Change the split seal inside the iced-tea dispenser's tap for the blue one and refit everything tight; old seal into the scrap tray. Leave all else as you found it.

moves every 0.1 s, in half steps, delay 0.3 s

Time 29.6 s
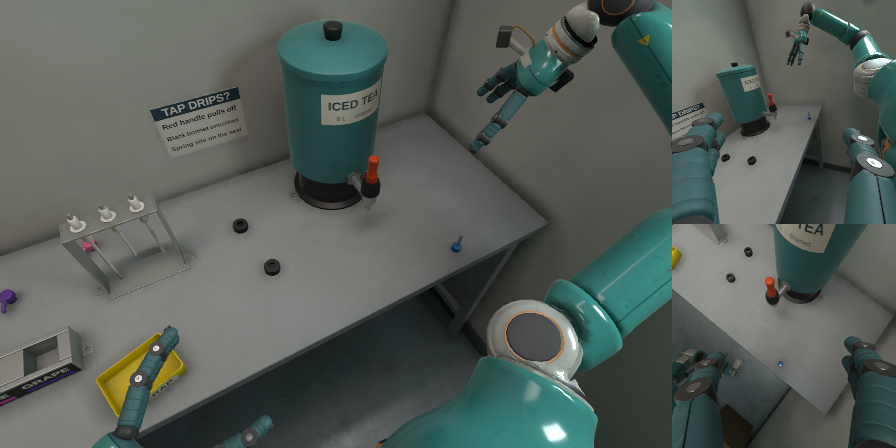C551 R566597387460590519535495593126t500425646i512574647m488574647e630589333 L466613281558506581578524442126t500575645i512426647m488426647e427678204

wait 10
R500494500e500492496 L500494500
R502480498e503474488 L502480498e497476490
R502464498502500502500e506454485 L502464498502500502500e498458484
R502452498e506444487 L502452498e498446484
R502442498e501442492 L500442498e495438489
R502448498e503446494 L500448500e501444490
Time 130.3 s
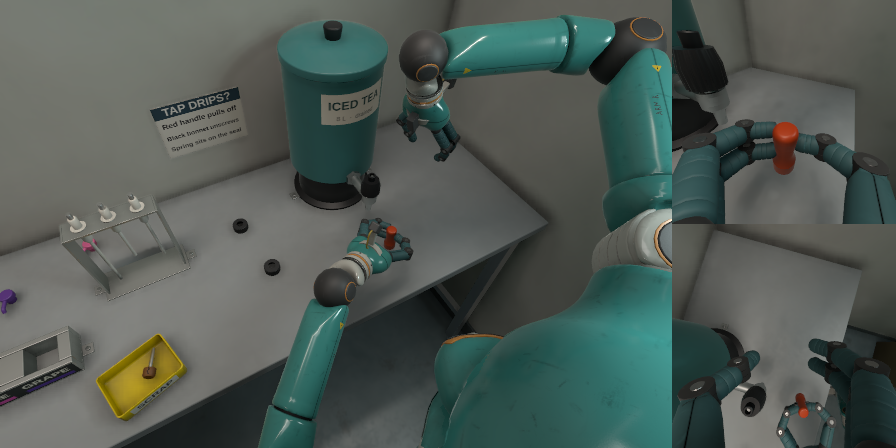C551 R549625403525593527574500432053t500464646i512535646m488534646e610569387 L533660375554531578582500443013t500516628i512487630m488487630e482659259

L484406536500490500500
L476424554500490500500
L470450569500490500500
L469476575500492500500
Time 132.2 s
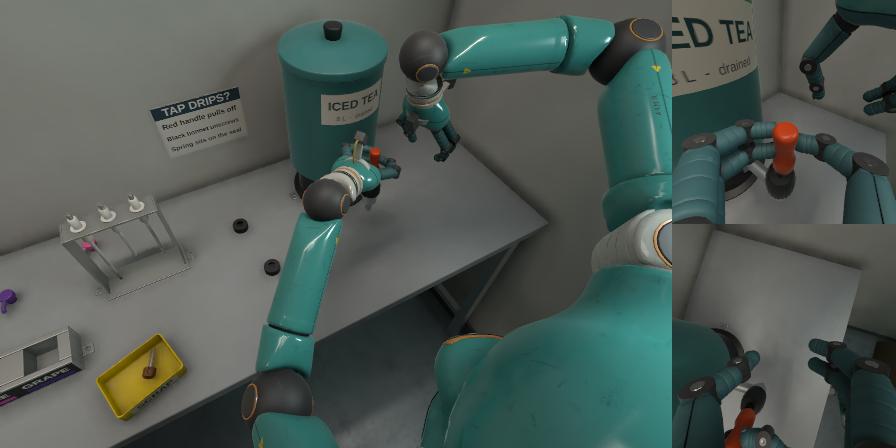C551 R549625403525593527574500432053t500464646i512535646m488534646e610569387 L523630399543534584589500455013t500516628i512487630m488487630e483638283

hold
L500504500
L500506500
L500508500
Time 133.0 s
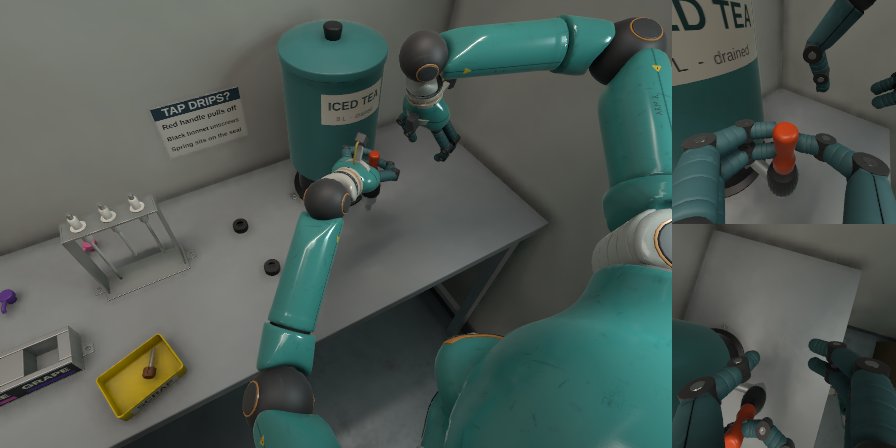C551 R549625403525593527574500432053t500464646i512535646m488534646e610569387 L523633400542535583589500455013t500516628i512487630m488487630e483638283

hold
hold
L500510502
L500522502
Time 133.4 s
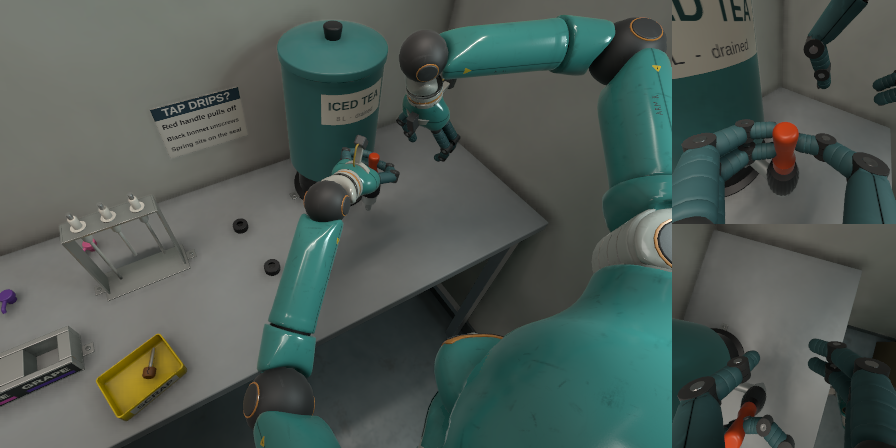C551 R549625403525593527574500432053t500464646i512535646m488534646e610569387 L523633400542535583589500455013t500517629i512487630m488487630e483638282

L502526500
L502530500500498502500
L502540502
L500548502t500483489m500515492
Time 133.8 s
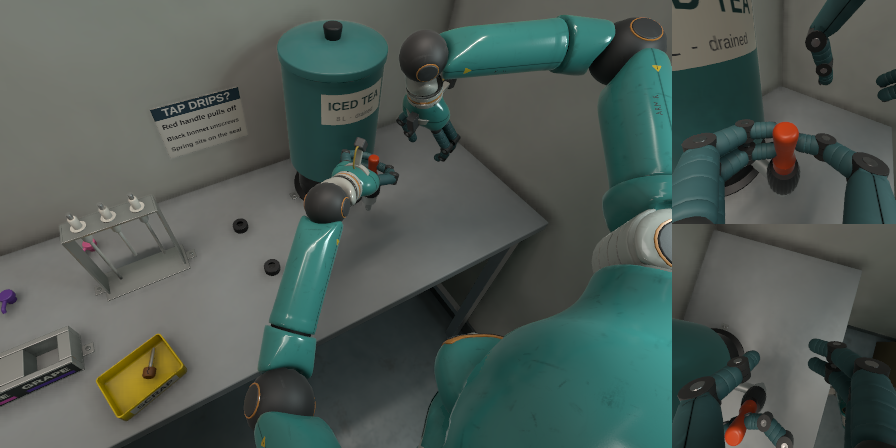C551 R549625403525593527574500432053t500464646i512535646m488534646e610569387 L523635400542535584589500455013t500517629i512487630m488487630e484639282

L500546500
L500544502
L500530500
L500516500
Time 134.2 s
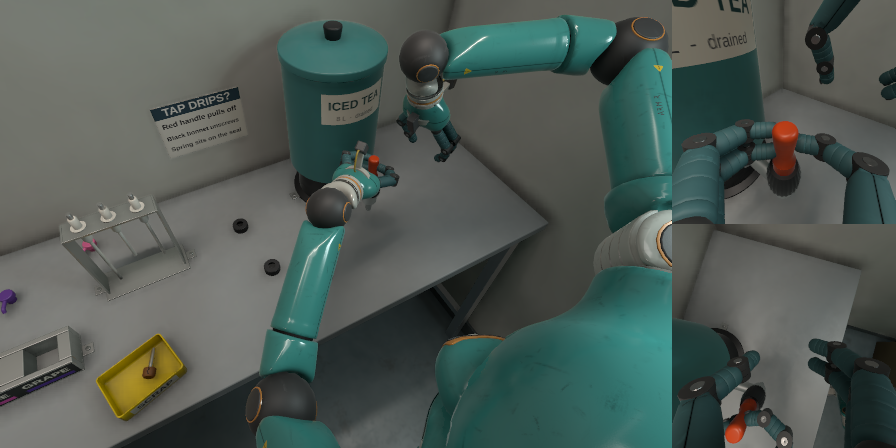C551 R549625403525593527574500433053t500464646i512535646m488534646e609568387 L523636400541533585590502455012t500516628i512487630m488487629e484640281

L500504500
L498498500
L500496500
hold
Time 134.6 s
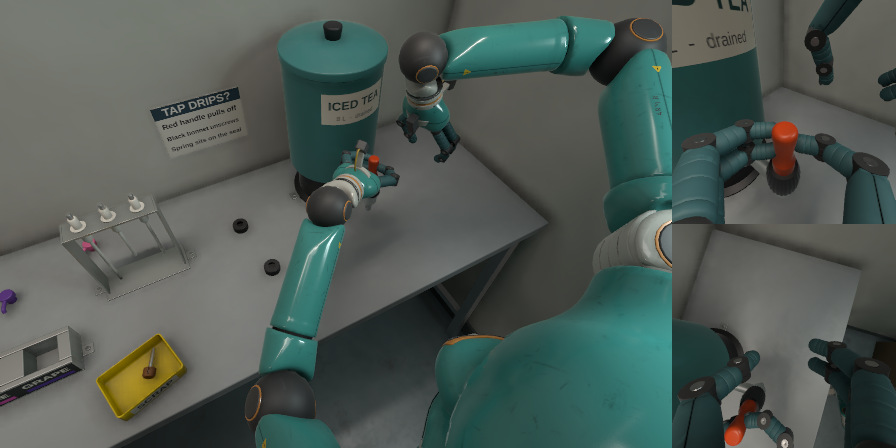C551 R549625403525593527574500432053t500464646i512535646m488534646e609569387 L523636400541535584590501455012t500516627i512486629m488487629e484639282

hold
hold
L500498500500500500500t500487492i500512494m500512494
Lt500495498i500505499m500504499
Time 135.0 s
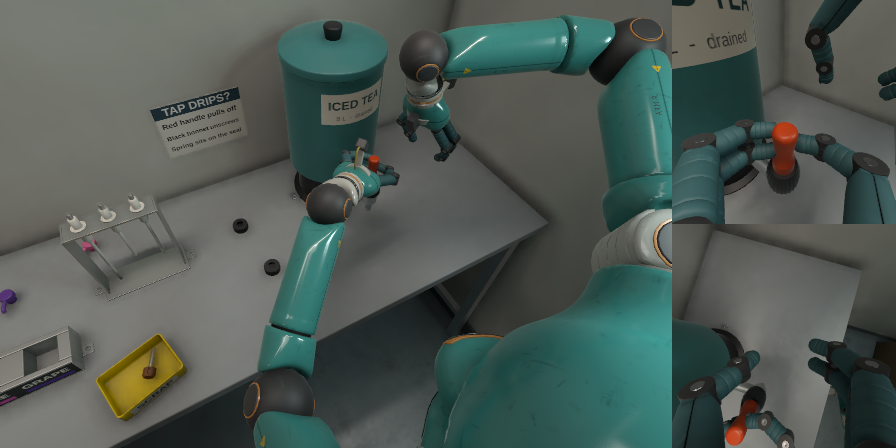C551 R549625403524593527574500432053t500464646i512535646m488534646e610569387 L523635400541536584590501456012t500516628i512486630m488487629e483639282

Lt500501500i500499500m500499500
L500500500t500502500i500498500m500498500
Lt500503499i500497499m500497499
L500500498t500503500i500497500m500496500
L492494483t500511501i500487500m500487500
L480488462t500510502i500489500e481518476
L467484438498500502500t500507502i500491500m500491501e468524460
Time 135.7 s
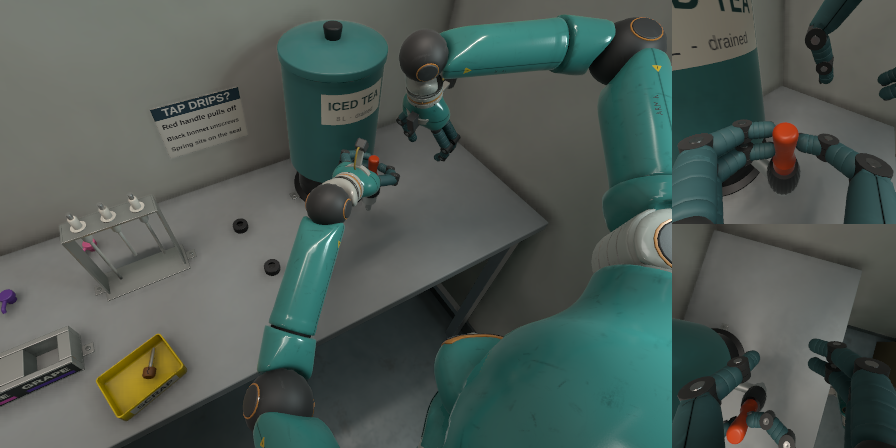C551 R549625403524593527574500432053t500464646i512535646m488534646e610569387 L523635400541535584590501456018t500519628i512484630m488485630e483639282

L458484423496500502500t500499500i500499500m500499501
L453488414494500501500t500505501i500493503m500493503
L452496410492500503500t500509507i500485514m500485514
L452498410492500503500t500515514i500488513m500488513e453514436
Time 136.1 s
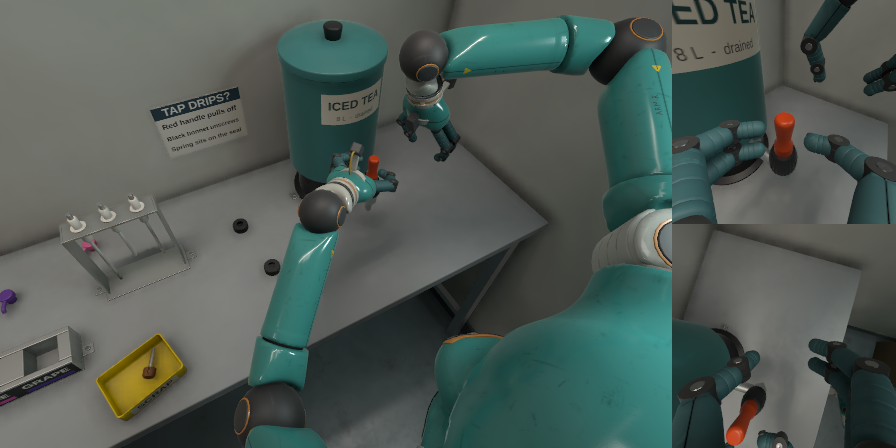C551 R549625403525593527574500432053t500464646i512535646m488534646e610569387 L519632392541536584590502456039t500529630i512473630m488473630e479642277

L452498410492502503500e457512435
L454500412490502503500i500496504m500496504e459506437
L459498421492500503500
L469500440494500501500m500498501
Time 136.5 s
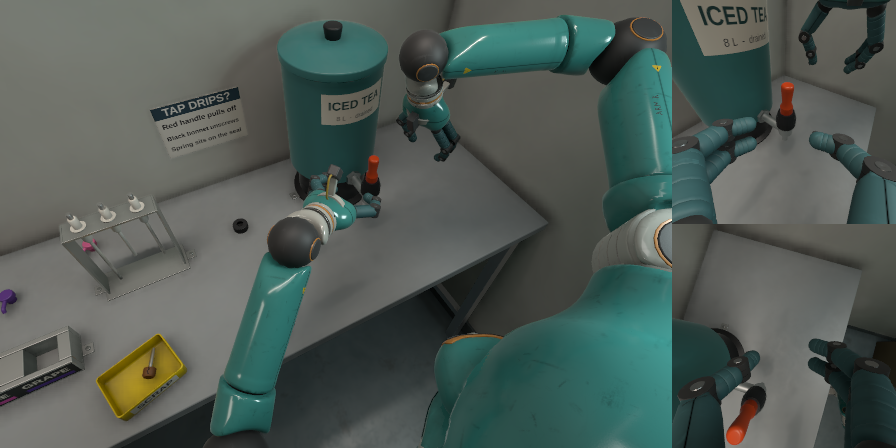C551 R549625403525593527574500432053t500464646i512535646m488534646e610569387 L507630370540542582590501456063t500539640i512460643m488460643e466646260

L478500459
L488500481t500501500
L497500494498502500500
hold
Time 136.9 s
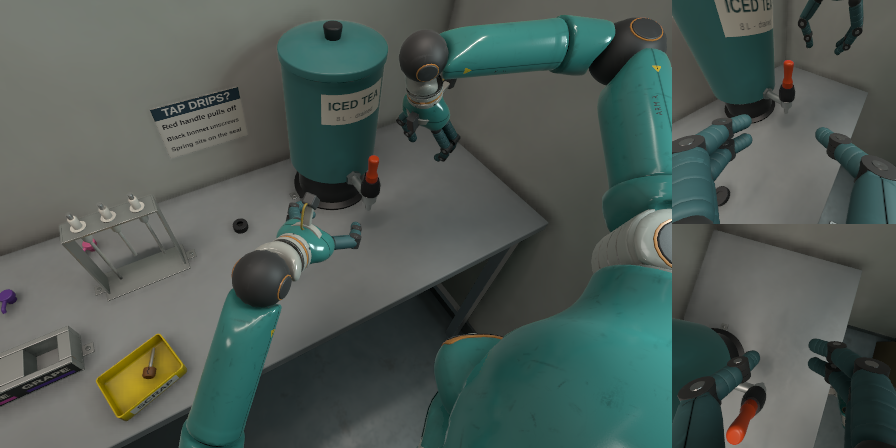C551 R549625403524593527574500432053t500464646i512535646m488534646e610569387 L500630355539546580590501456070t500543644i512457645m488457645e460646249

hold
hold
hold
hold
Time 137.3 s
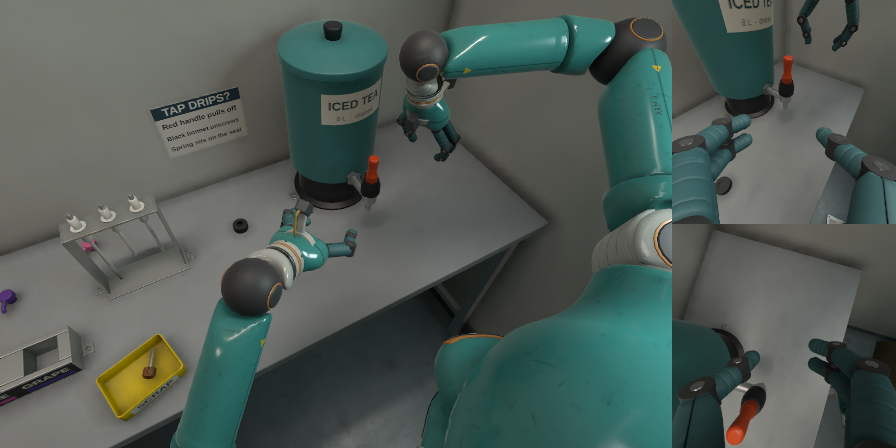C551 R549625403525593527574500432053t500464646i512535646m488534646e610569387 L499630353540547579589500455070t500544644i512457645m488457645e459646249

hold
hold
hold
hold
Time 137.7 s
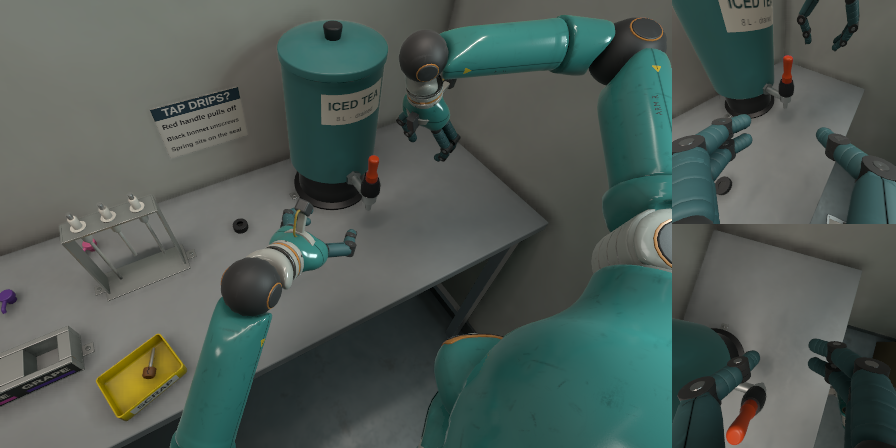C551 R549625403525593527574500432053t500464646i512535646m488534646e610569387 L499630353540547579589500455070t500544644i512457645m488457645e459646249

hold
hold
hold
hold
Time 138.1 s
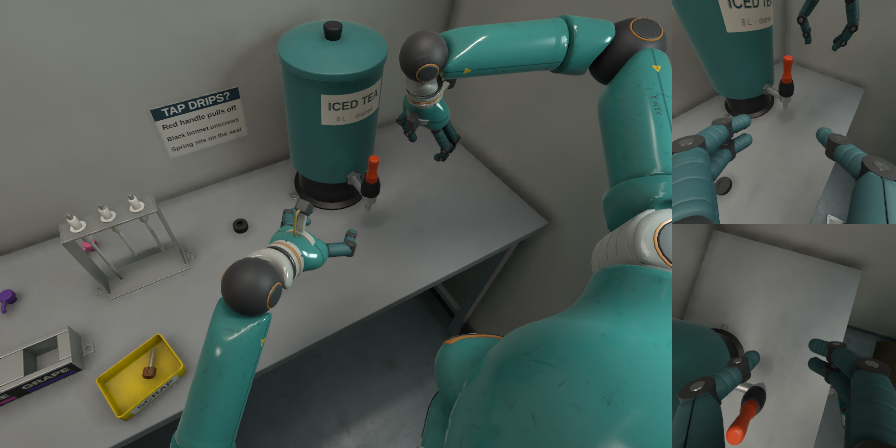C551 R549625403525593527574500432053t500464646i512535646m488534646e610569387 L499630353540547579589500455070t500544644i512457645m488457645e459646249

done
